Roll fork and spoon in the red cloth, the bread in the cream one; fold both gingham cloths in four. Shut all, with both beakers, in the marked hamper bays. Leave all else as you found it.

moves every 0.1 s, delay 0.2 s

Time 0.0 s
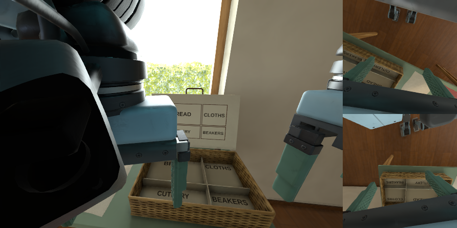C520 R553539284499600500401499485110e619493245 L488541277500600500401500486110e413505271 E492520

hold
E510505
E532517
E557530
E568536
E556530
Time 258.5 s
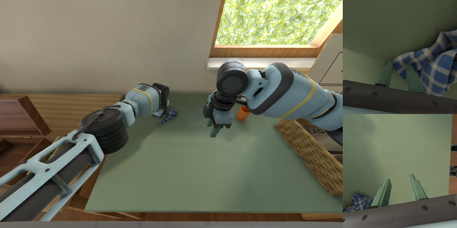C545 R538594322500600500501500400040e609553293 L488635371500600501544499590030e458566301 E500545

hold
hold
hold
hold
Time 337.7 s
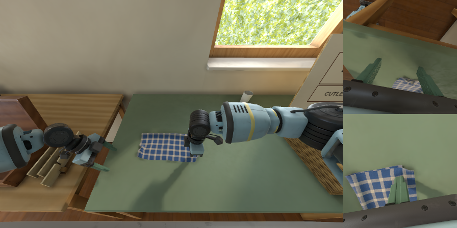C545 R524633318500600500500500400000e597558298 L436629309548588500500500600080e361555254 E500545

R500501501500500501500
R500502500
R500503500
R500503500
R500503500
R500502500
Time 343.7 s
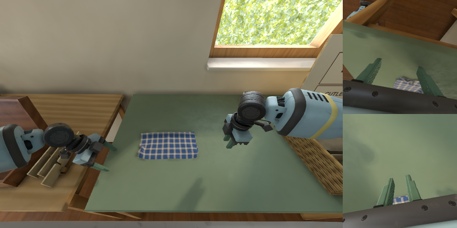C545 R562616322501600501500501400026e626549279 L436630309548588500500500600080e362555255 E500545

R510497497 L519481507505512508500
R510497497 L520482507505512508500
R510497497 L521484508505513508500
R510497497e505495493 L523487508504513507500
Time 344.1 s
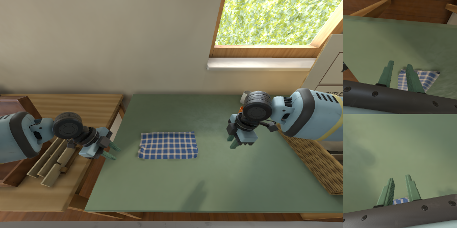C545 R566615321501600501500501400026e628549276 L443622312538592499517494598026e366553263 E500545

R510497497 L528492508503514505500
R510497497 L532498508503515504500
R510498497499500500500 L534501508503515503500e529497531
R510497497 L533501508502515503500
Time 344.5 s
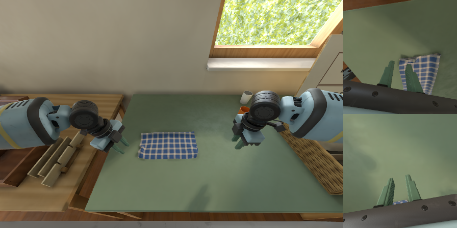C545 R570614319501600501500501400026e631548272 L454617315528596499537490592026e374551275 E500545

R510497497 L533501508502515503500
R510497497 L533501507502515503500
R510497497 L534502507503515503500
R510497497 L533501508503515503500e534497521
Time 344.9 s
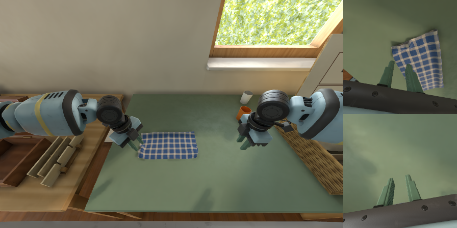C545 R575613318501600500500500400026e634547269 L468617318523597496557490581026e387550287 E500545

R509497497 L533501508502515503500
R509497497 L533501509502515503500
R510497497 L533501509503515503500
R510497497 L533501508503514504500
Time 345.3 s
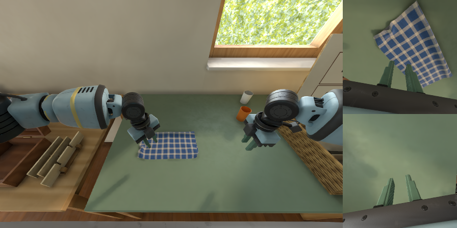C545 R579611317501600500500500400026e636547265 L482617321517598495575490566026e402549297 E500545

R510497496 L534501508503515504500
R510497497 L533501508502515503500e540498509
R510497497 L533501508502515503500e540498507
R510497497 L533501509503515503500e541499505
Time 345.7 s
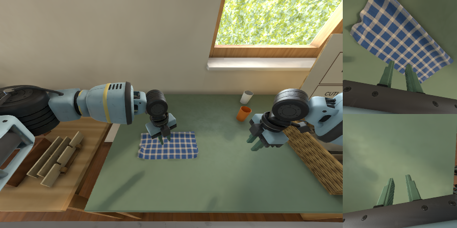C545 R583610315501600500500500400026e638547261 L497618325511599496588493547026e419550303 E500545

R510497497 L533501508503515503500
R510497497 L533500509503515503500
R510498497 L533501508502515503500
R510497497 L533503508502514503500
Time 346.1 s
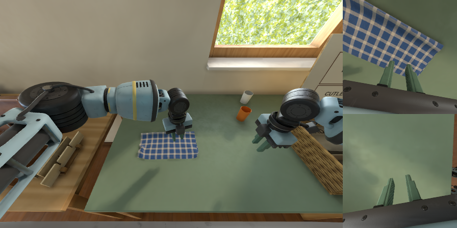C545 R587609314501600500500500400026e640547257 L509618328506600497596495528026e436549305 E500545

R510497497500500501500 L528511506502510502500
R509497497 L523519504502507501500
R508497498 L516522502
R506498499 L511519501
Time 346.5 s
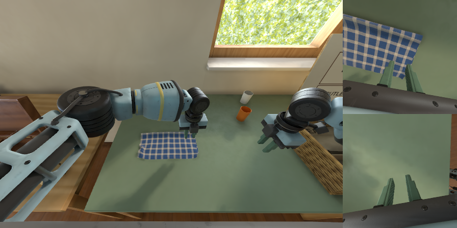C545 R592607313500600500500500400026e642547253 L525620332501600499600500506026e454552304 E500545

R503499499 L505512500
Le503498500
hold
hold
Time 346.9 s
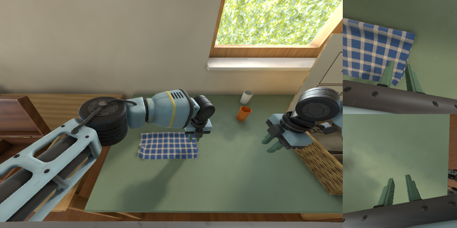C545 R594606312500600500500500400026e643547251 L530628332500600500600500503026e461557302 E500545

L501503500
L502507501
L503508500
L503507500500500501500
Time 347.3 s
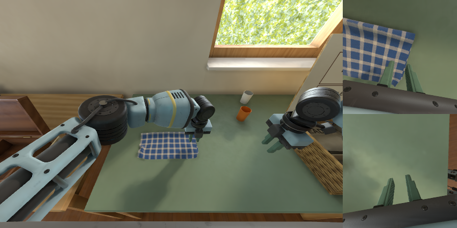C545 R594606312500600500500500400026e643547251 L530629332500600500600500503026e461557302 E500545

L502505500
hold
hold
hold
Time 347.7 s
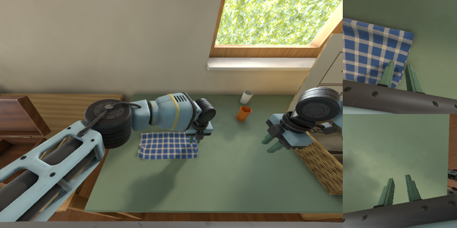C545 R594606312500600500500500400026e643547251 L531632332499600500600501503026e463559301 E500545

L500502500
L499505500
L499507500500500499500
L499507501
hold
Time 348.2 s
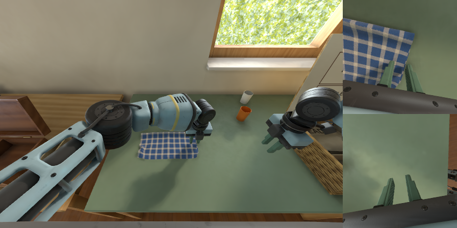C545 R594606312500600500500500400026e643547251 L531632332500600500600501503026e463559300 E500545

L500502500
hold
hold
hold
L501501500
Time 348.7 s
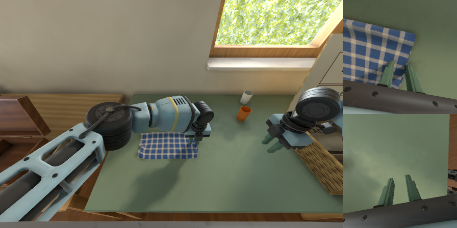C545 R594606312500600500500500400026e643547251 L531635332500600500600500503026e463561300 E500545

L501502500
L500503500
L500504500500501500493
hold
L500503500500500500500
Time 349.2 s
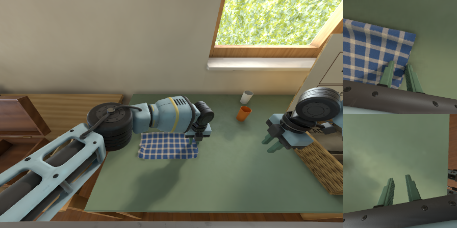C545 R594606312500600500500500400026e643547251 L531635333500600500600500503026e463561300 E500545

hold
L500503500500500500492
hold
hold
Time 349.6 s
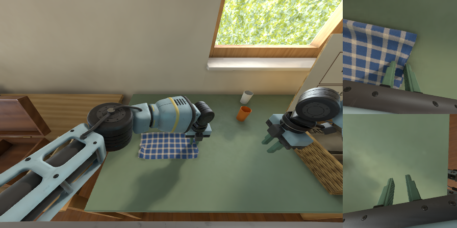C545 R594606312500600500500500400026e643547251 L531635333500600500600500503014e464561300 E500545

hold
L500503500500500500496
hold
L500503500500500500497
hold
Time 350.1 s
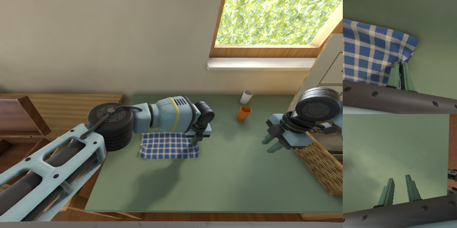C545 R594606312500600500500500400026e643547251 L531635333500600500600500503006e464561300 E500545

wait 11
L499504500
hold
L499503500
hold
hold
hold
hold
hold
L499504500
hold
L499503500
hold
hold
hold
L499504500
hold
L499503500
hold
hold
hold
